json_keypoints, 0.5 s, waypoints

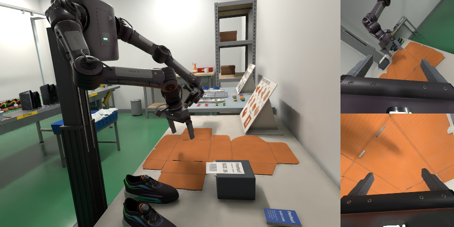R 490 -101 898, 16 21 -97, -79 61 0, 110. L 464 238 978, -18 -98 -7, -59 16 -79, 110. Base. Camera 674 -1042 1224, -24 94 -23, 97 23 -7
{"right": {"points": [471.0, -125.6, 1014.1, 541.0, -140.7, 897.9, 438.3, -61.0, 898.4]}, "left": {"points": [485.5, 356.3, 985.6, 426.1, 248.9, 925.9, 502.2, 228.0, 1029.2]}, "base": [0.0, 0.0, 0.000]}

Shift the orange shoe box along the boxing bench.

{"right": {"points": [470.0, -125.9, 989.7, 540.1, -140.9, 873.6, 437.3, -61.3, 874.0]}, "left": {"points": [485.9, 356.4, 961.3, 426.6, 249.0, 901.5, 502.7, 228.2, 1004.8]}, "base": [0.2, -0.2, 0.000]}
